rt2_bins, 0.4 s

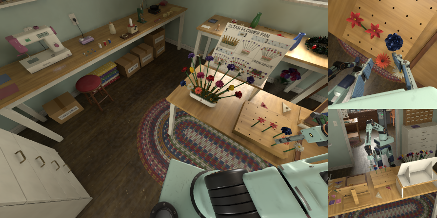R 423 -404 141, 13 13 -98, 49 -87 -5, 69. Base. Camera -12 158 786, 54 18 -82, 32 -95 0

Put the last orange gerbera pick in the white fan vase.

0 128 128 128 128 128 128 174 128 128 128
